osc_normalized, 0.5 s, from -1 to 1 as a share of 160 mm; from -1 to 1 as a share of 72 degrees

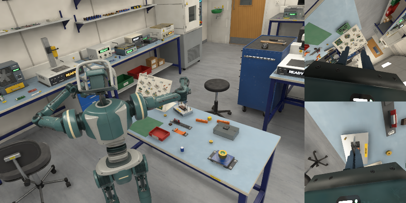R 351 -684 901, 0 0 -100, -31 95 0, 3. L 501 54 1140, 49 -68 -55, 76 3 65, 36. Base. Camera -1157 7 1883, 84 -22 -50, -32 -94 -12

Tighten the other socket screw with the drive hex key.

[0.000, 0.000, 0.000, -0.004, -0.002, -0.796, 0.99, 0.000, 0.000, 0.000, 0.000, 0.000, 0.000, 0.35, 0.000, 0.000, 0.000]
